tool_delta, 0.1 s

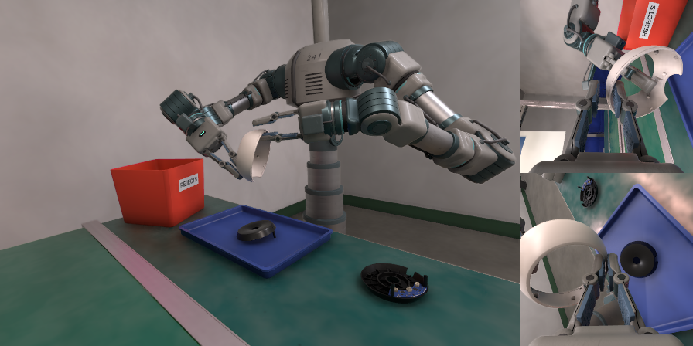R -52 106 574, 64 66 -41, -75 66 -11, 3. L 4 21 566, -94 9 33, 12 99 8, 18. Camera 264, -1 19 98, 100 6 0

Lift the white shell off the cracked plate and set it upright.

R500500500500500500497 L500501501500500500482
